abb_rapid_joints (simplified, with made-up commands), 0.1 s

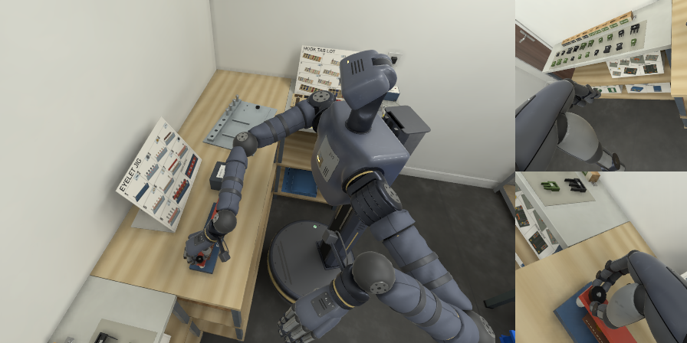R joints 76 -10 -94 62 42 -72 78, 591 167 82, 0 1 -100, 100 6 0, 19, tips 14 32 124, 24 65 125, 7 66 125, -10 43 56, -22 42 51. L joints 126 111 -90 136 -98 94 -144, 328 443 315, 0 0 -100, -97 -26 0, 96, tips 15 12 123, 21 -106 124, 4 -106 125, -13 -107 122, -28 -104 102. Torso joints 698. Base. Camera 475 560 990, -13 -64 -76, -98 17 2
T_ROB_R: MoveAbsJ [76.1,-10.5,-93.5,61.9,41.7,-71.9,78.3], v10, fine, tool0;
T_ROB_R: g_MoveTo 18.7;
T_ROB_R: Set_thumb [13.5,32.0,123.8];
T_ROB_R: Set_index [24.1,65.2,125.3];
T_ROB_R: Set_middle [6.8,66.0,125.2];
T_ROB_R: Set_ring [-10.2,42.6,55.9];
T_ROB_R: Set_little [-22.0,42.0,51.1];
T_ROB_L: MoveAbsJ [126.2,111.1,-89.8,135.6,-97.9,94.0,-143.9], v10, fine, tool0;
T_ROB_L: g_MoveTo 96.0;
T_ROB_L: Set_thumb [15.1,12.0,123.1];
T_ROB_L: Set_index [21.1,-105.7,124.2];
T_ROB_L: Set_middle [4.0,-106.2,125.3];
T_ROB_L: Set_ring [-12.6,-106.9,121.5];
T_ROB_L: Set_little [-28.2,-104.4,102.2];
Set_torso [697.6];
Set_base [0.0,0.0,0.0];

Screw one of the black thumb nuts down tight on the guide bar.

T_ROB_R: MoveAbsJ [75.8,-12.1,-93.1,59.9,41.4,-74.9,81.5], v80, fine, tool0;
T_ROB_R: g_MoveTo 3.5;
T_ROB_R: Set_thumb [26.9,65.9,107.9];
T_ROB_R: Set_index [20.5,46.0,118.3];
T_ROB_R: Set_middle [5.2,49.3,118.2];
T_ROB_R: Set_ring [-10.6,42.2,56.3];
T_ROB_R: Set_little [-21.6,42.1,51.2];
T_ROB_L: MoveAbsJ [126.2,111.1,-89.8,135.7,-97.9,94.1,-143.8], v10, fine, tool0;
